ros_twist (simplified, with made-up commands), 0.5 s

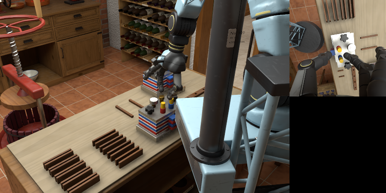R 473 208 235, 0 18 -98, 91 42 8, 35, tips 0 -30 176, 30 115 164, 0 28 179, -30 114 165. Base. Camera -529 393 810, 86 -8 -51, -10 -99 -1

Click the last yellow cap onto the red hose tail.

twist: {linear: {x: -0.074, y: -0.056, z: 0.105}, angular: {x: 0.00, y: 0.00, z: 0.00}}
gripper: {position: 0.055}
thumb: {thumb_x: 0.000, thumb_y: -0.011, thumb_z: 0.000}
index: {index_x: 0.000, index_y: 0.010, index_z: -0.008}
middle: {middle_x: 0.000, middle_y: 0.011, middle_z: 0.000}
ring: {ring_x: 0.000, ring_y: 0.013, ring_z: -0.011}
cmd_vel: {linear: {x: 0.000, y: 0.000}, angular: {z: 0.000}}
